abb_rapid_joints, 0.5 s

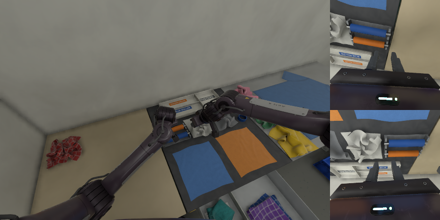R joints 77 45 -100 92 -48 -19 105, 574 -173 976, 38 16 -91, -42 91 -2, 32. L joints 22 0 -44 87 35 -93 34, 528 1 977, 29 4 -96, -40 91 -8, 32. Torso joints 881. Base. Head 0 49. Camera 132 -7 1590, 66 0 -75, 0 -100 0
T_ROB_R: MoveAbsJ [77.3,44.9,-99.8,92.1,-48.3,-18.6,105.4], vmax, fine, tool0;
T_ROB_R: g_MoveTo 32.4;
T_ROB_L: MoveAbsJ [21.8,-0.4,-44.4,87.1,34.6,-92.6,34.1], vmax, fine, tool0;
T_ROB_L: g_MoveTo 31.7;
Set_torso [881.1];
Set_base [0.0,0.0,0.0];
Set_head [0.0,48.6];

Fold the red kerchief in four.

T_ROB_R: MoveAbsJ [77.4,44.8,-99.7,92.2,-48.5,-18.7,105.6], vmax, fine, tool0;
T_ROB_L: MoveAbsJ [21.6,-0.3,-44.4,87.3,34.6,-92.6,34.1], vmax, fine, tool0;
Set_base [17.8,33.4,12.8];
